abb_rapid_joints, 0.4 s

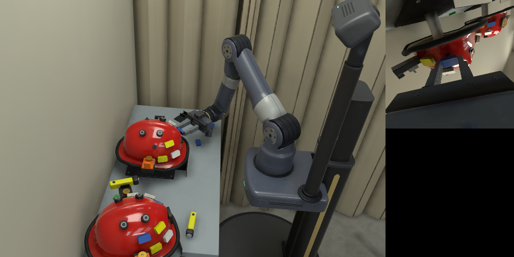R joints 50 59 106 83 91 -165, 442 -113 126, 69 72 -2, -72 69 1, 37. Torso joints 495. Base. Camera 362 1166 1125, 2 -79 -61, -100 -7 5
MoveAbsJ [50.3,59.0,105.8,83.3,90.7,-164.5], vmax, fine, tool0;
g_MoveTo 36.9;
Set_torso [494.7];
Set_base [0.0,0.0,0.0];

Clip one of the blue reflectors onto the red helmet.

MoveAbsJ [48.8,59.5,105.9,84.7,90.2,-165.1], vmax, fine, tool0;
g_MoveTo 0.0;
Set_base [0.0,-0.1,0.0];
